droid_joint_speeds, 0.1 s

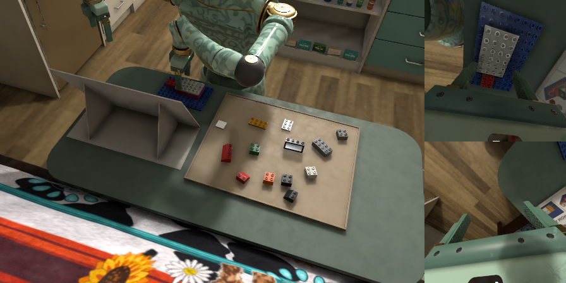R joints 139 74 -90 124 -120 134 -157, 455 -333 183, 0 0 -100, 34 94 0, 110. L joints 115 11 -88 121 127 -110 66, 409 -10 61, 2 -1 -100, 98 19 2, 74. Torso joints 90. Base. Camera 1272 590 957, -56 -31 -77, -50 87 2

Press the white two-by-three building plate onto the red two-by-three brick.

[-0.01, 0.02, 0.00, 0.00, 0.00, -0.01, -0.01, 0.00, 0.13, 0.68, 0.01, 0.28, 0.19, -0.01, 0.33, 0.56, 0.003, 0.000, 0.000, 0.00]
